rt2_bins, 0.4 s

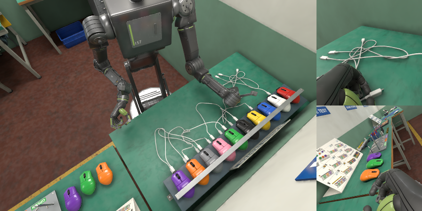R 407 -261 105, 92 16 -35, 17 -99 -1, 10, tips 17 29 107, 18 65 108, 6 43 74, -10 40 66, -22 39 59. L 438 452 -5, 19 47 -86, 92 -39 -1, 0, tips 19 -34 105, 19 -53 106, 6 -43 73, -10 -41 65, -21 -39 58. Base. Camera 754 -159 855, -47 13 -87, 36 93 -5

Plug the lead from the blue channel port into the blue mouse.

0 128 128 128 128 128 128 228 128 128 128 128 128 128 128 128 128 128 128 128 128 128 128 128 128 128 128 128 128 255 129 124 126 129 131 126 128 128 126 128 128 126 128 128 126 128 128 128
